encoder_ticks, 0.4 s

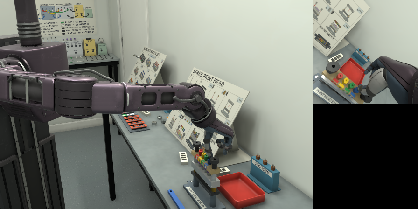R joints 92 10 -101 64 90 -46 10, 609 79 158, -1 -2 -100, 69 72 -2, 18, tips 11 19 104, 12 64 105, 5 36 62, -8 33 55, -18 33 50. Torso joints 718. Base. Camera 808 -657 559, -44 84 -33, 89 45 -3
3090,2160,903,2775,3071,1523,2160,18,11,19,104,12,64,105,5,36,62,-8,33,55,-18,33,50,718,0,0,2048

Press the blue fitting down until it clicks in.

3096,2169,908,2791,3067,1519,2169,31,14,5,105,12,63,105,5,36,62,-8,33,56,-18,33,49,717,0,0,2048
